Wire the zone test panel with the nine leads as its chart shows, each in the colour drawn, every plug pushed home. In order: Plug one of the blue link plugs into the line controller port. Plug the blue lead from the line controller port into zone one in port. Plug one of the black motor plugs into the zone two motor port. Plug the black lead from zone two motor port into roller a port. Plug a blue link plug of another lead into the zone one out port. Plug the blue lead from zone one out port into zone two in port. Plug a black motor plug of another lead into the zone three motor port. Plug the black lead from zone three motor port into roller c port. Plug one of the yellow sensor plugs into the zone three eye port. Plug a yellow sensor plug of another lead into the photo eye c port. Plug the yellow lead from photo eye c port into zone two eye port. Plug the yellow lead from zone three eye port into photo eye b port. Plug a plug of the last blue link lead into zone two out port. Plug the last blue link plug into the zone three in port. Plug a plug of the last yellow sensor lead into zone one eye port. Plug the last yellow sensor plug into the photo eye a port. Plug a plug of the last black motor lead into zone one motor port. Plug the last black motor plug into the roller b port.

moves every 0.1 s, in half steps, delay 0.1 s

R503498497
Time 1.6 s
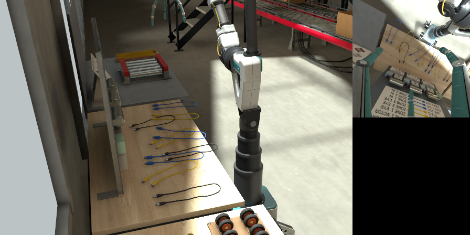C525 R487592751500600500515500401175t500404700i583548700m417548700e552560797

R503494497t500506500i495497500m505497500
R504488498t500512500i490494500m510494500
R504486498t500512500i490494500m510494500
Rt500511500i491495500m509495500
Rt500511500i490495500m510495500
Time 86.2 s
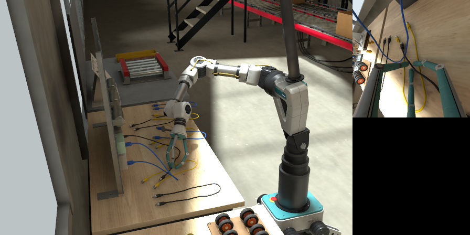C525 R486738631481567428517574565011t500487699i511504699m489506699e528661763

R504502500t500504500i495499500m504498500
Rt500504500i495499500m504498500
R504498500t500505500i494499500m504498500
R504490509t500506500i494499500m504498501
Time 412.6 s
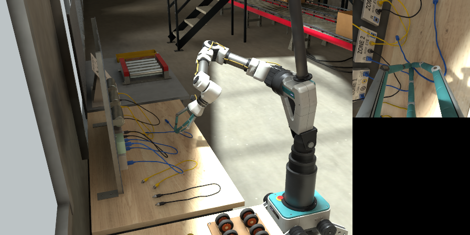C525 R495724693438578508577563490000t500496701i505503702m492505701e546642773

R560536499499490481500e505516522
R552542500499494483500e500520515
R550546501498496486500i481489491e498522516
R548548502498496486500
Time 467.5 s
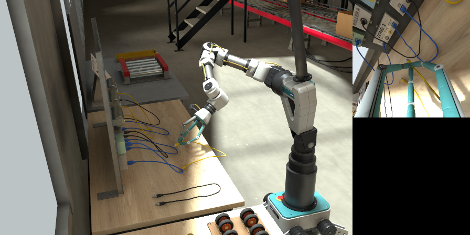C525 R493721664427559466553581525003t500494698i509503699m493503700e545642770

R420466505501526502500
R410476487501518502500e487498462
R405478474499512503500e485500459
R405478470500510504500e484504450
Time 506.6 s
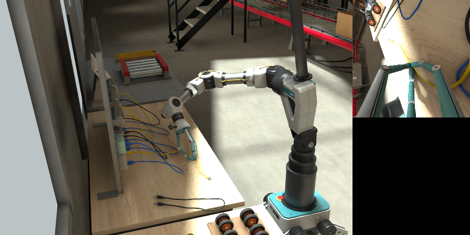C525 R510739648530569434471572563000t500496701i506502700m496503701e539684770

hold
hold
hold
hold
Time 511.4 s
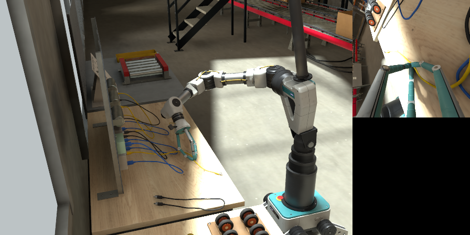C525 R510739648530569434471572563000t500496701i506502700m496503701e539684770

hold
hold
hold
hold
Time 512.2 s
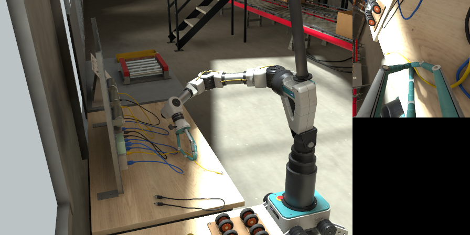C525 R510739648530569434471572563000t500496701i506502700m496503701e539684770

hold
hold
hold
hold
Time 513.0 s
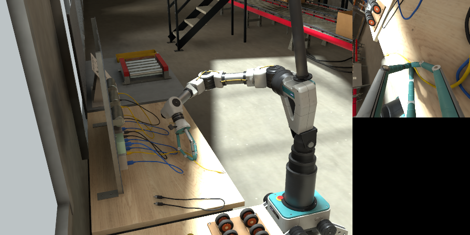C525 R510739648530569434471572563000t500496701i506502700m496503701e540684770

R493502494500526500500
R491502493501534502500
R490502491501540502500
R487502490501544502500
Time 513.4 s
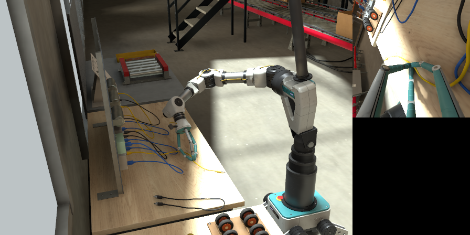C525 R509739648521569431480572566000t500496701i506502700m496502701e541681774

R487502488500544500500
R487502490500544500500
R489502489500538500500
R492502490500530500500
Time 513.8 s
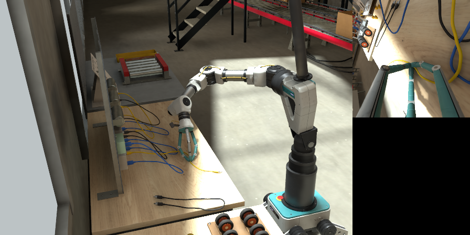C525 R505739646504569428497572569000t500496701i505502700m496502701e543678778

hold
hold
hold
hold
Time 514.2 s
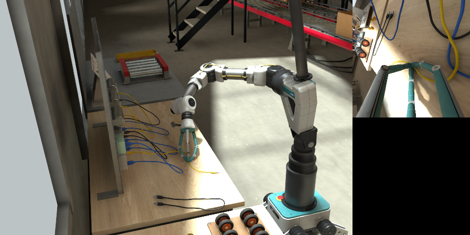C525 R504739645497569428504572569000t500496701i505502700m496502701e543676778

hold
hold
hold
hold
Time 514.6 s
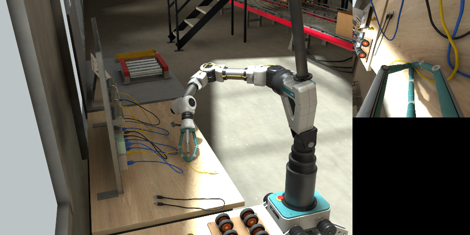C525 R504739645497569428504572569000t500496701i506502700m496502701e543676778

hold
hold
hold
hold
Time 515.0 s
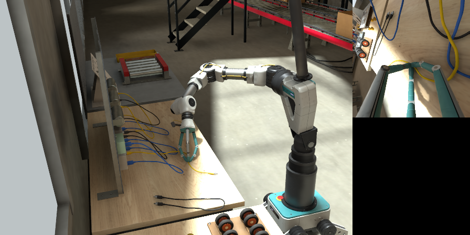C525 R504739645497569428504572569000t500496701i506502700m496502701e543676778

hold
hold
hold
hold
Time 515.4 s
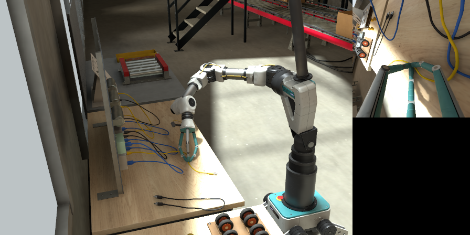C525 R504739645497569428504572569000t500496701i506502700m496502701e543676778

hold
hold
hold
hold
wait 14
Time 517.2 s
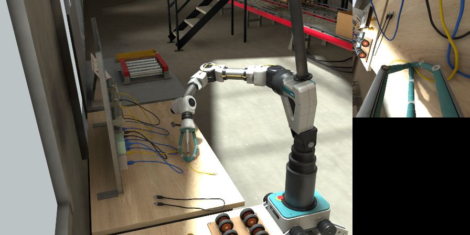C525 R504739645497569428504572569000t500496701i506502700m496502701e543676778

hold
hold
hold
hold
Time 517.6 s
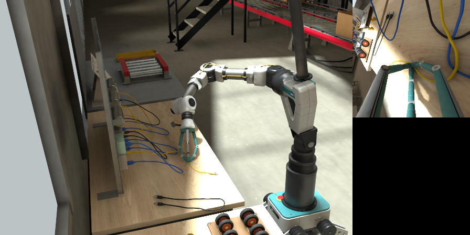C525 R504739645497569428504572569000t500496701i506502700m496502701e543676778

hold
hold
hold
hold
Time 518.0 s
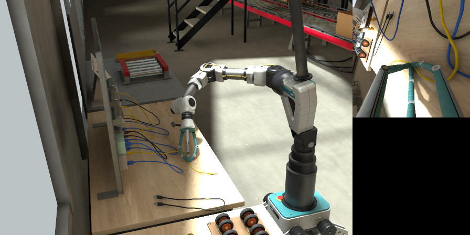C525 R504739645497569428504572569000t500496701i506502700m496502701e543676778

hold
hold
hold
hold
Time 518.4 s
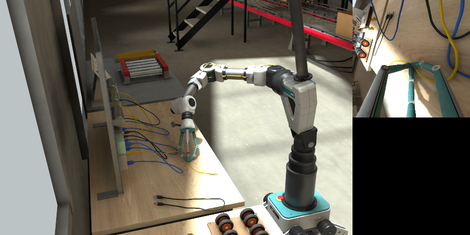C525 R504739645497569428504572569000t500496701i506502700m496502701e543676778

hold
hold
hold
hold
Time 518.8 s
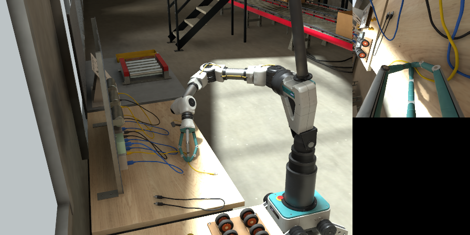C525 R504739645497569428504572569000t500496701i506502700m496502701e543676778

hold
hold
hold
hold
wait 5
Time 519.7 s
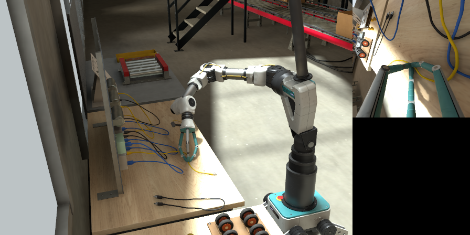C525 R504739645497569428504572569000t500496701i506502701m496502701e543676778

hold
hold
hold
hold
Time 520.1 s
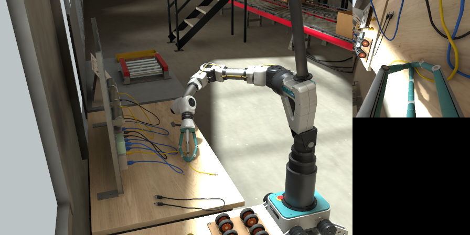C525 R504739645497569428504572569000t500496701i506502701m496502701e543676778

hold
hold
hold
hold
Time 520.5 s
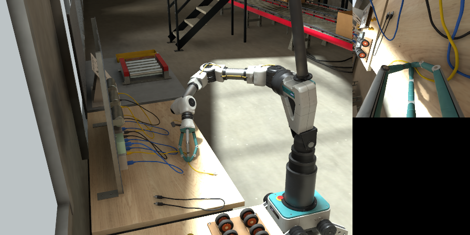C525 R504739645497569428504572569000t500496701i506502701m496502701e543676778

hold
hold
hold
hold
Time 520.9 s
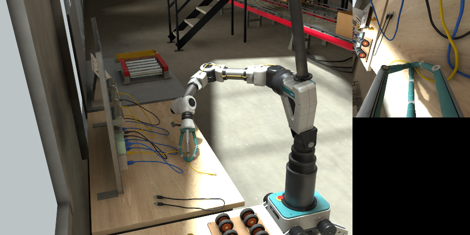C525 R504739645497569428504572569000t500496701i506502701m496502701e543676778

hold
hold
hold
hold
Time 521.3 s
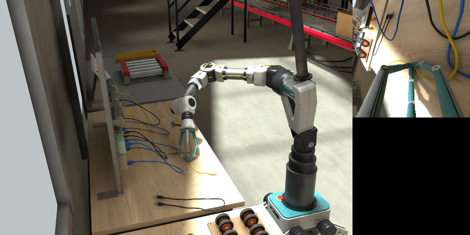C525 R504739645497569428504572569000t500496701i506502701m496502701e543676778

hold
hold
hold
hold
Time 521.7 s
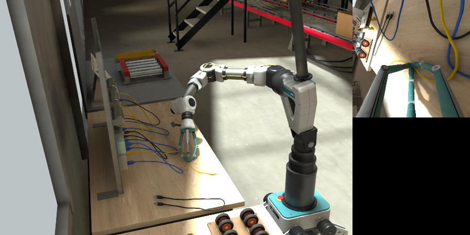C525 R504739645497569428504572569000t500496701i506502701m496502701e543676778

hold
hold
hold
hold
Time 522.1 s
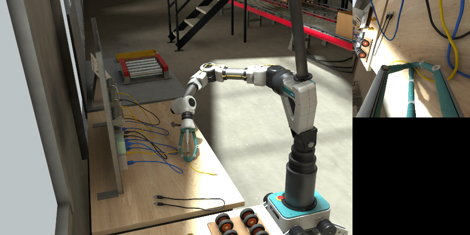C525 R504739645497569428504572569000t500496701i506502701m496502701e543676778

hold
hold
hold
hold
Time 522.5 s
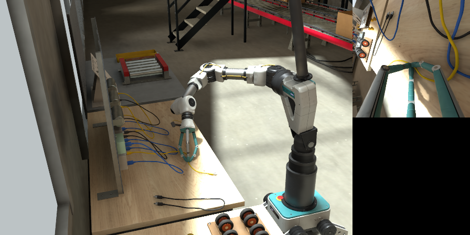C525 R504739645497569428504572569000t500496701i506502701m496502701e543676778

hold
hold
hold
hold
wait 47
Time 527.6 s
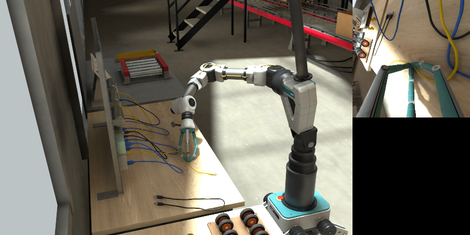C525 R504739646497569428504572569000t500496701i506502701m496502701e543676778

hold
hold
hold
hold
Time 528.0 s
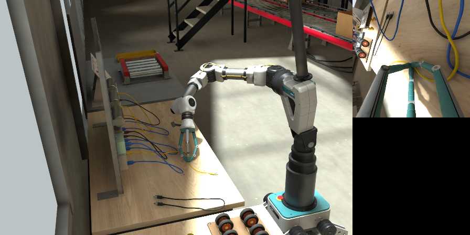C525 R504739646497569428504572569000t500496701i506502701m496502701e543676778

hold
hold
hold
hold
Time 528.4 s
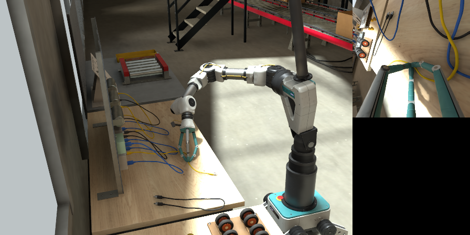C525 R504739646497569428504572569000t500496701i506502701m496502701e543676778

hold
hold
hold
hold
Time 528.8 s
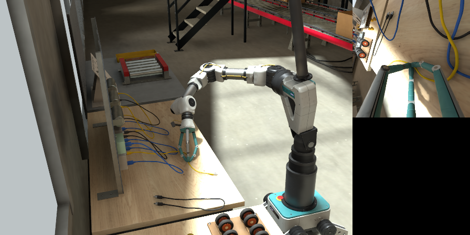C525 R504739646497569428504572569000t500496701i506502701m496502701e543676778

hold
hold
hold
hold
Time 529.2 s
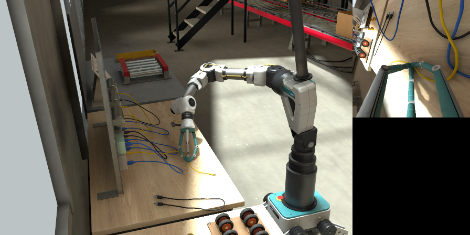C525 R504739646497569428504572569000t500496701i506502701m496502701e543676778

hold
hold
hold
hold
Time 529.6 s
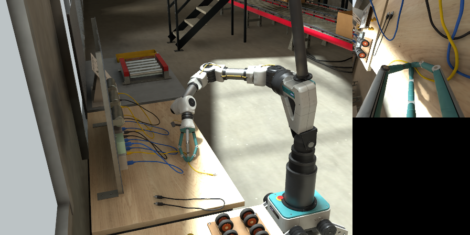C525 R504739646497569428504572569000t500496701i506502701m496502701e543676778

hold
hold
hold
hold
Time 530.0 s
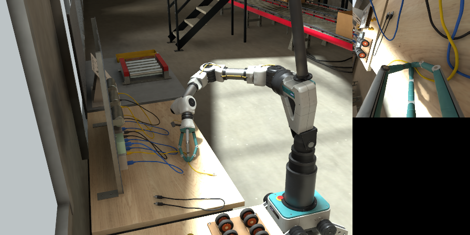C525 R504739646497569428504572569000t500496701i506502701m496502701e543676778

hold
hold
hold
hold
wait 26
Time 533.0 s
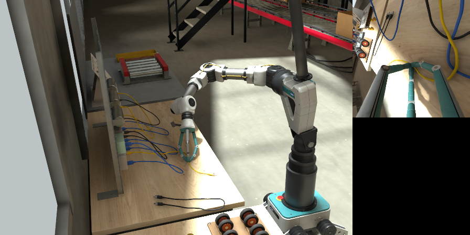C525 R504739646497569428504572569000t500496701i506502701m496502701e543676778

hold
hold
hold
hold
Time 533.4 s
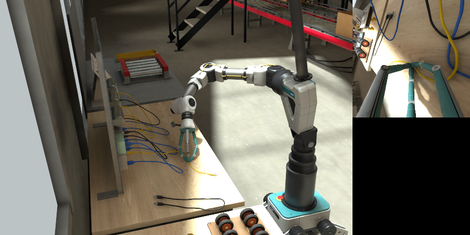C525 R504739646497569428504572569000t500496701i506502701m496502701e543676778

hold
hold
hold
hold
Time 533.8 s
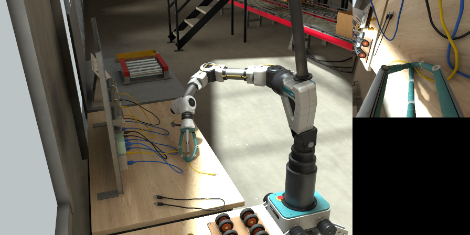C525 R504739646497569428504572569000t500496701i506502701m496502701e543676778

hold
hold
hold
hold
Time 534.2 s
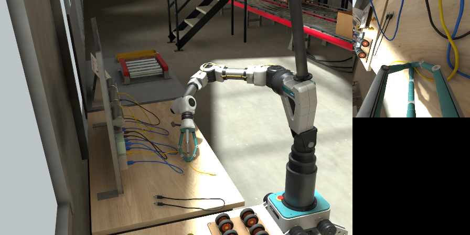C525 R504739646497569428504572569000t500496701i506502701m496502701e543676778

hold
hold
hold
hold
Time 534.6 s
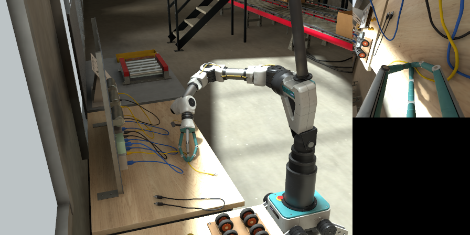C525 R504739646497569428504572569000t500496701i506502701m496502701e543676778

hold
hold
hold
hold
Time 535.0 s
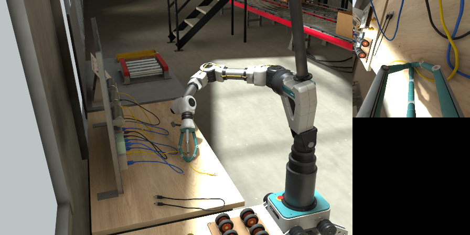C525 R504739646497569428504572569000t500496701i506502701m496502701e543676778

hold
hold
hold
hold
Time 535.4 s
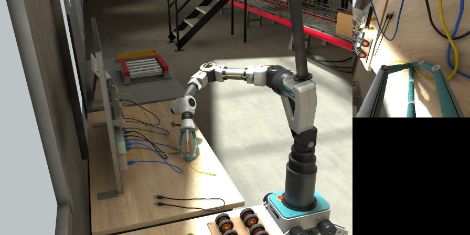C525 R504739646497569428504572569000t500496701i506502701m496502701e543676778

hold
hold
hold
hold
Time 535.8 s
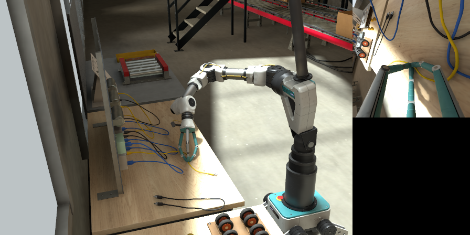C525 R504739646497569428504572569000t500496701i506502701m496502701e543676778

hold
hold
hold
hold
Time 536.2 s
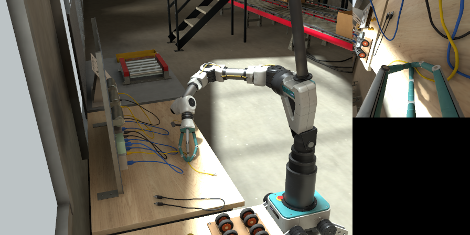C525 R504739646497569428504572569000t500496701i506502701m496502701e543676778

hold
hold
hold
hold
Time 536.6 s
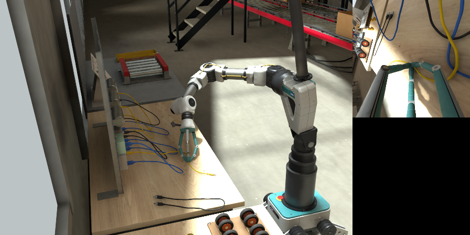C525 R504739646497569428504572569000t500496701i506502701m496502701e543676778

hold
hold
hold
hold
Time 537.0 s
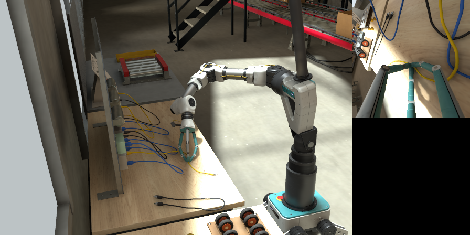C525 R504739646497569428504572569000t500496701i506502701m496502701e543676778

hold
hold
hold
hold
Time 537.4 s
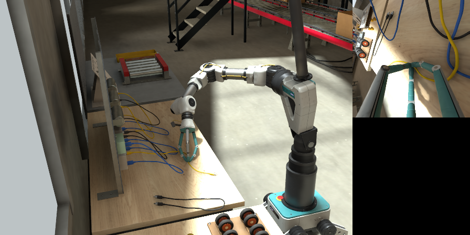C525 R504739646497569428504572569000t500496701i506502701m496502701e543676778

hold
hold
hold
hold
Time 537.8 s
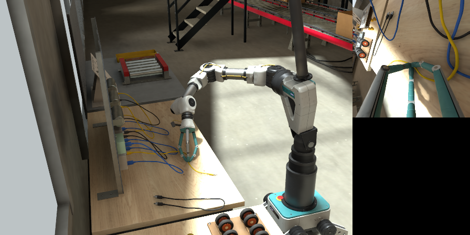C525 R504739646497569428504572569000t500496701i506502701m496502701e543676778

hold
R502498495t500512495i486494494m514492494
R502496495t500499497i498501497m501499497
R502492495t500483499i513509499m486508499
R503486492t500477499i519512499m480511499
R508470482i519512500m481511500
R515458468500498500500t500492500i513508500m488508500
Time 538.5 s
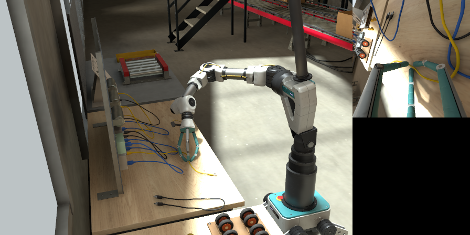C525 R504738645496569428504572569032t500476699i519511699m481510699e542675778

R519460456503484501500i504503500m496503500
R522472448503468501500i499500500m500500501
R520486442503456501500i497499501m501499500e472524432
R522496437503452501500m501499500e471528419
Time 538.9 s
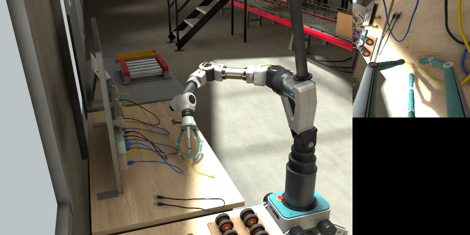C525 R507733638504570429496571570046t500472700i526515699m474515700e539674770

R523496434503450501500e474526409
R525496434503450501500i500499500e475524402
R525496434502450499500e478522394
R524500436502452499500e481518391
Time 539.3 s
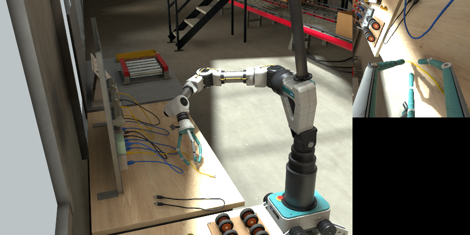C525 R512732628523571434476570567044t500472700i525514700m475514699e535678754

R521504442501456502500
R519510451501462502500
R514524466501474502500
R510534481t500503500i497499500m502499500
